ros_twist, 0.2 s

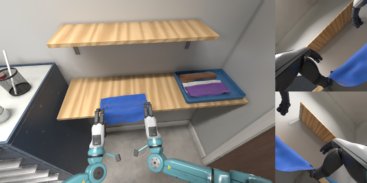R 478 -92 32, 94 -1 -35, 35 0 94, 71, tips 15 4 124, 21 90 125, 4 90 125. L 469 121 30, 94 -2 -34, -34 1 -94, 71, tips 15 -4 125, 21 -90 125, 4 -90 125. Base. Camera 140 -9 562, 67 -8 -74, -12 -99 0

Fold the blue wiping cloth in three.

right_twist: {linear: {x: 0.000, y: 0.000, z: 0.000}, angular: {x: 0.00, y: 0.00, z: 0.00}}
right_gripper: {position: 0.071}
right_thumb: {thumb_x: 0.000, thumb_y: 0.005, thumb_z: 0.000}
right_index: {index_x: 0.000, index_y: 0.000, index_z: 0.000}
right_middle: {middle_x: 0.000, middle_y: 0.000, middle_z: 0.000}
left_twist: {linear: {x: 0.000, y: 0.000, z: 0.000}, angular: {x: 0.00, y: 0.00, z: 0.00}}
left_gripper: {position: 0.071}
left_thumb: {thumb_x: 0.000, thumb_y: 0.000, thumb_z: 0.000}
left_index: {index_x: 0.000, index_y: 0.000, index_z: 0.000}
left_middle: {middle_x: 0.000, middle_y: 0.000, middle_z: 0.000}
cmd_vel: {linear: {x: 0.000, y: 0.000}, angular: {z: 0.00}}
